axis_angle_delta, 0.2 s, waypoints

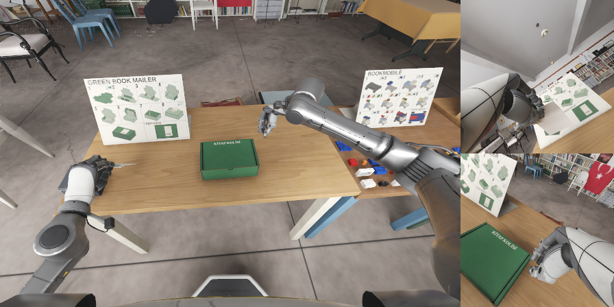R 666 -138 165, -20 23 -95, 95 29 -13, 10, tips 16 37 134, 25 64 135, 7 64 135, -11 65 132. L 479 392 191, 82 6 -58, -57 -5 -82, 0, tips 18 -44 134, 25 -55 135, 6 -58 135, -11 -52 131. Base. Head 0 50. Camera 130 2 677, 64 -1 -77, -1 -100 0

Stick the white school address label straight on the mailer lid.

right position: 0.0 -0.1 0.0; rotation: 0.99 0.17 0.01 0.1; gripper: 1.0; thumb: 0.0 0.0 0.0; index: 0.0 0.0 0.0; middle: 0.0 0.0 -0.1; ring: 0.0 0.1 0.0
left position: 1.7 -5.0 0.0; rotation: 0.78 0.31 -0.54 0.1; thumb: -0.2 -1.0 -0.3; index: -0.2 0.7 -0.3; middle: 0.0 0.4 -0.2; ring: 0.0 0.1 -0.1
base: 0.0 0.0 0.0
head: -0.1 0.0
